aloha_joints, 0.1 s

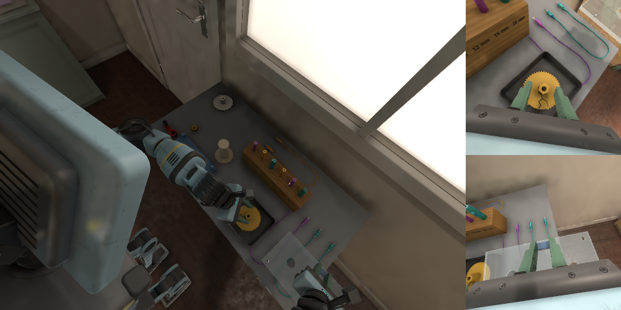R joints 118 94 -83 127 -117 60 46, 497 -456 916, 66 -6 -75, -9 -100 0, 23. L joints 108 0 -83 91 -121 65 29, 487 -195 842, 26 -53 -81, -89 -45 1, 44. Torso joints 327. Base. Camera 345 -247 1574, 33 29 -90, 69 -73 2
[1.884, -0.007, -1.446, 1.584, -2.107, 1.134, 0.505, 0.40, 2.051, 1.636, -1.445, 2.213, -2.039, 1.048, 0.801, 0.21, 0.327, 0.000, 0.000, 0.000]

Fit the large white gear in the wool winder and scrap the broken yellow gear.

[1.940, 0.050, -1.399, 1.641, -2.070, 1.235, 0.587, 0.40, 2.051, 1.636, -1.444, 2.213, -2.037, 1.050, 0.800, 0.00, 0.327, 0.000, 0.000, 0.000]
